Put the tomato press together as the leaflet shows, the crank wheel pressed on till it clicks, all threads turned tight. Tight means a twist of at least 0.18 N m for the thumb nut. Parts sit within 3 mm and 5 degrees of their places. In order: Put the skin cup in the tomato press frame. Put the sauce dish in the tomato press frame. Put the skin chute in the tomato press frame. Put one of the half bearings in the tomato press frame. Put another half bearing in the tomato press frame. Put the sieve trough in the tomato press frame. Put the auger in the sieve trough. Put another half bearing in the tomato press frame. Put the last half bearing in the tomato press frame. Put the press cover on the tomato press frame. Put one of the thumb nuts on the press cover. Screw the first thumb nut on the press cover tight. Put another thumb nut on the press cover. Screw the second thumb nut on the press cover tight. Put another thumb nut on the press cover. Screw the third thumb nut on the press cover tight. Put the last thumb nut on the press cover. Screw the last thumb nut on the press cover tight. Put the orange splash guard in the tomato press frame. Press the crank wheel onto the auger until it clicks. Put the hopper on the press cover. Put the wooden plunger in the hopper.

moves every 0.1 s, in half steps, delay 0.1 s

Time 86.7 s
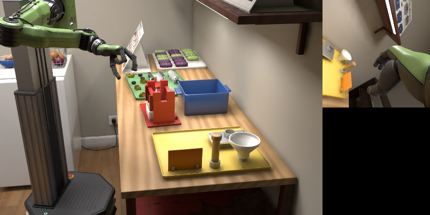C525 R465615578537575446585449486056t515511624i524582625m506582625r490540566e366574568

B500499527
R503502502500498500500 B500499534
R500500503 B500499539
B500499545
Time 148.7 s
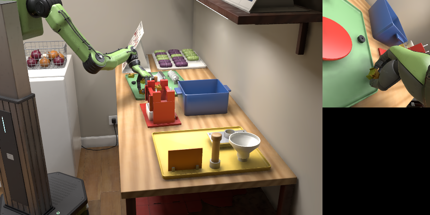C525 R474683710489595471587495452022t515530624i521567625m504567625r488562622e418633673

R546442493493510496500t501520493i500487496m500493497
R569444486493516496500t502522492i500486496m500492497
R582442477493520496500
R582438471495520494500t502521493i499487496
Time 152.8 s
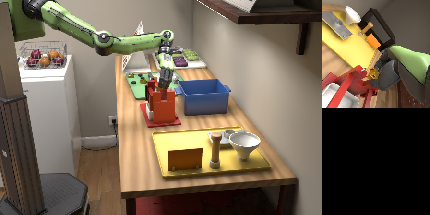C525 R502648629476596483519487403022t515529624i521566625m505567625r488562622e434605651

R500496498
hold
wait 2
R498504502498500498500
R496512504496500496500
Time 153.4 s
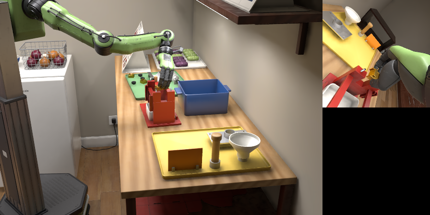C525 R502648628477596483519487403022t515529624i521566625m505567625r488562622e434605650

R496514504
R498510502
R500506500
R498506500
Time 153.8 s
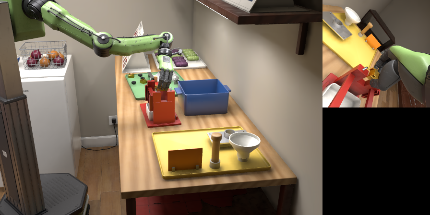C525 R501650629478596481519485403022t515529624i521566625m505567625r488562622e434607650

R498504496500500502500
R496502494
R496502494500500504500t503517494m500493497
R500504496504500506500
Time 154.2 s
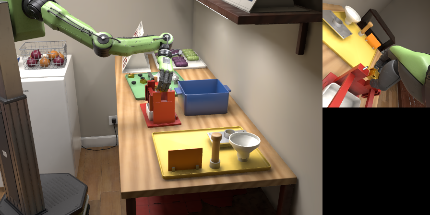C525 R501651628477595481519486403022t515529624i521566625m505567625r488562622e434607650

R502504496508500508500
R502504498512500508500t503522493i499488496m500492497
R502504498512500508500t503526491i499486495
R502504500512500506500t503527490i499485495m500491496
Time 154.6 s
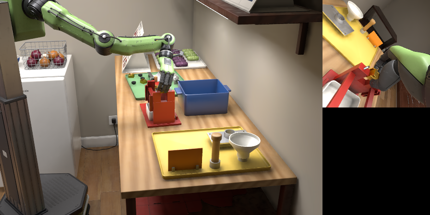C525 R501652628471595487519493402022t515529624i521566625m504566624r488562622e436604653

Rt503528490i500484495m500490496r500499500
R500500500t503527490
R500500500500500500500t503526491
Rt503524492i499485496m500491497
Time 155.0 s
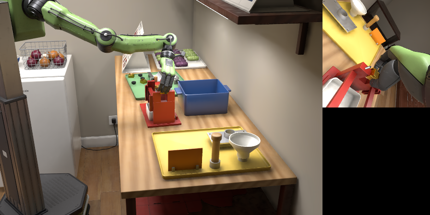C525 R502653628469595491519497402021t515529624i522566625m504566624r488562622e437603654

Rt503522493i499487496m500492497
Rt502520494i499488497m500492498
R500508500500498500500t502517495i499489497m501493498
R500518500502498502500t502516495i499490497
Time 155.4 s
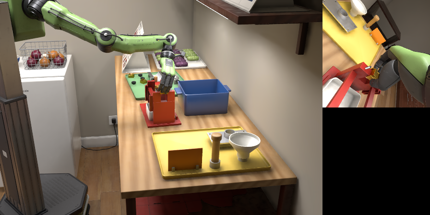C525 R502653628469595491520498402022t515529624i521566625m504566625r488561622e437603654

R500526502502498502500t501514497i500492498m500494498
R500526502t501512497m500495498
R500526500500500498500i500493498r500497499
R500524500t501511497
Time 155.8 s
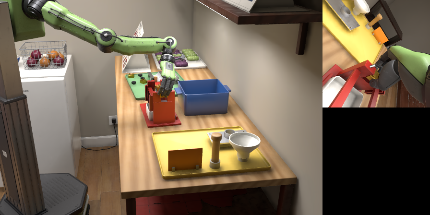C525 R501658628468595492521499402023t515528625i521566625m504566625r488563622e437604656

R498522502500500498500t500510497i500494498m500496498
R498518502500500498500r500498499
R500510502t500511497
Rt501517495i499491497m500494498
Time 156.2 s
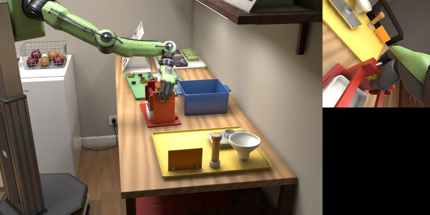C525 R501663627470595492521499402023t515528624i521566625m504566624r487561621e437605657

Rt502522493i499488497m500493498r500497499
R500500502t502524492i499487496m500492497
Rt502518495i500490497m500494498r501498499
Rt500506499i500497499m500498499r500499500
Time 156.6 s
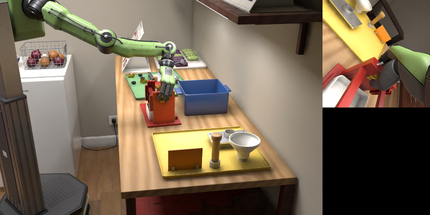C525 R501663628470595492521499402022t515529624i521566625m504566625r487561621e437605657

Rt500499500i500501500m500501500r500501500
Rt500497500i500502500m500502500r500502500
Rt500496500i500503500m500503500r500504500
Rt500496500i500504500m500504500r500504500
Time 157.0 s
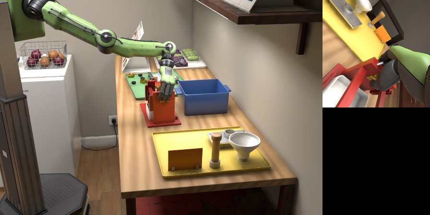C525 R501663628470595492521499402027t515526624i521568625m503568625r487564621e437605657

Rt500496500i500503500m500503500r500504500
Rr500507500
hold
Rm501501500
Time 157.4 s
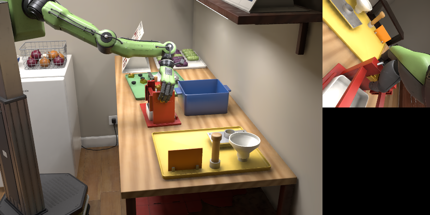C525 R501663628470595492521499402034t515522624i521571625m503571625r487571621e437605657

R500496500i500501500
R500482500
R500464500498500502500
R500444500498502502500
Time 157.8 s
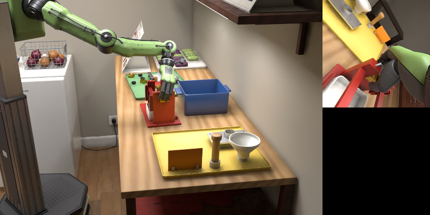C525 R502659628469595492521498402035t515522624i521572625m504572625r487572621e437604656

R498436500498502504500
R498454500
hold
hold
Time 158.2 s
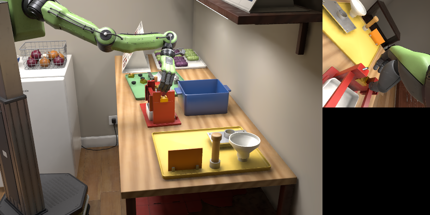C525 R501650628468594491520498402035t515522624i521572625m504572625r487572621e437602654

hold
hold
R502478500502500500500
R502456502504498502500
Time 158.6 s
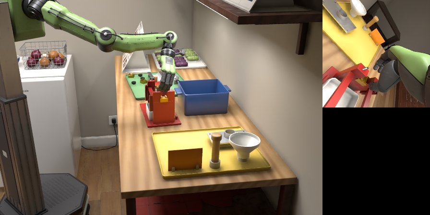C525 R502649628468594492520498402035t515522624i521572625m504572625r487572621e437602654

R504432502506498504500
R504428508508494504500
R514450532510484502500
R523486558510472500500
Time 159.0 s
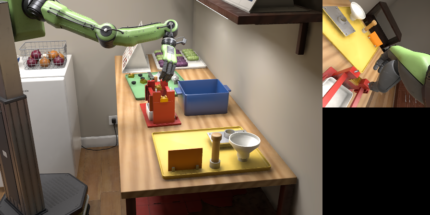C525 R503636630466594495526504403035t515522624i521572625m504572625r487572621e439597653

R531514578508466498500
R531526586506466494500
R529528588506466494500
R525526588508466494500
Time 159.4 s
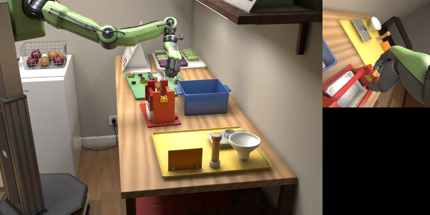C525 R510641650471595492552508415035t515522624i521572625m504572625r487572621e439602660

R523524590508466494500
R521524594508466492500
R519524598508466492500
R515520598510468492500
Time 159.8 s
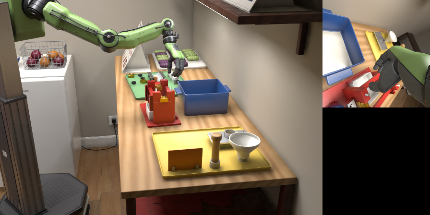C525 R514646667477597491569509429035t515522624i521572625m504572625r487572621e438608667

R511518600510468492500
R507514602510466492500
R503512602508466492500
R501510604510468490500
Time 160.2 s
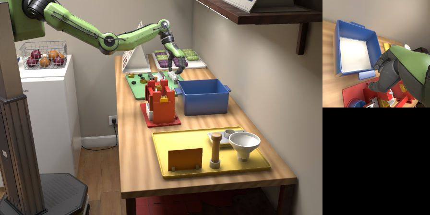C525 R516649691486599493587509451035t515522624i521572625m504572625r487572621e435613674

R497508604510468490500
R493506606510468490500
R489502604510470488500
R487498604512470488500
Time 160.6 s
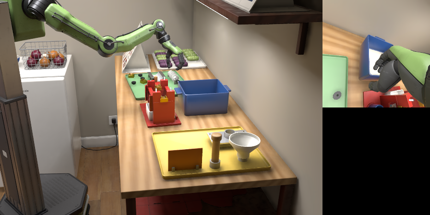C525 R515651710494600497595505470035t515522624i521572625m504572625r487572621e432618682

R485496604512470488500
R483502600512472490500
R485532578510478492500
R489562552508484494500
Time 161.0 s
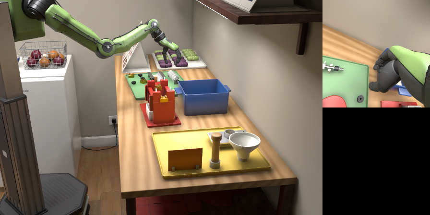C525 R512652730501600504599500489035t515522624i521572625m504572625r487572621e428622689

R494578524506492498500
R498572508
R498546500
R498516500
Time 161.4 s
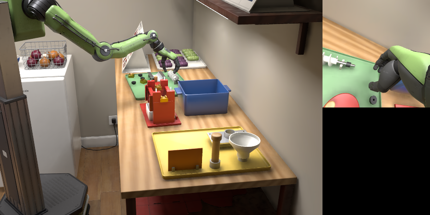C525 R511667733501600507600499493035t515522624i521572625m504572625r487572621e425626689

hold
R500498500500500500500
R500500500
B500500501
B500500510
